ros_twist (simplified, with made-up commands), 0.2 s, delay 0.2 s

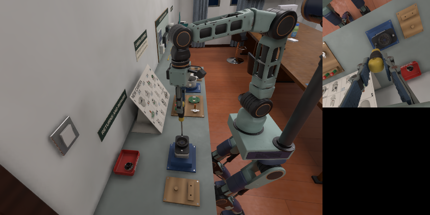R 401 98 303, -1 1 -100, 30 95 0, 31. Base. Camera 438 657 731, 7 -79 -61, -100 -3 -7

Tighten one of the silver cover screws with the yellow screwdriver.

twist: {linear: {x: -0.005, y: 0.010, z: 0.003}, angular: {x: 0.03, y: 0.01, z: 2.17}}
gripper: {position: 0.000}
cmd_vel: {linear: {x: 0.000, y: 0.000}, angular: {z: 0.00}}
